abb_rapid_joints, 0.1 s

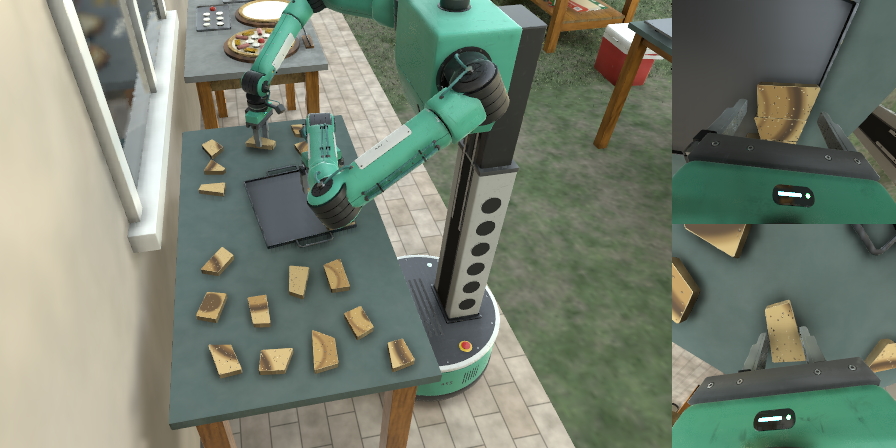R joints 85 54 -117 99 -99 59 -101, 550 -345 39, 1 1 -100, 51 86 1, 46. L joints 61 13 -96 108 59 -88 21, 388 -47 44, 0 1 -100, -97 -24 0, 105. Torso joints 774. Base. Camera 577 1217 1039, -13 -73 -67, -98 19 -1
T_ROB_R: MoveAbsJ [84.6,54.4,-117.2,98.7,-99.3,58.7,-101.2], vmax, fine, tool0;
T_ROB_R: g_MoveTo 45.6;
T_ROB_L: MoveAbsJ [60.8,13.2,-96.0,108.2,58.9,-87.8,20.9], vmax, fine, tool0;
T_ROB_L: g_MoveTo 105.4;
Set_torso [774.4];
Set_base [0.0,0.0,0.0];

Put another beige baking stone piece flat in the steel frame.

T_ROB_R: MoveAbsJ [86.9,55.1,-117.2,102.4,-99.4,61.1,-96.5], vmax, fine, tool0;
T_ROB_R: g_MoveTo 35.8;
T_ROB_L: MoveAbsJ [63.4,16.4,-95.2,110.7,61.5,-88.0,14.7], vmax, fine, tool0;
Set_base [0.2,0.1,0.0];
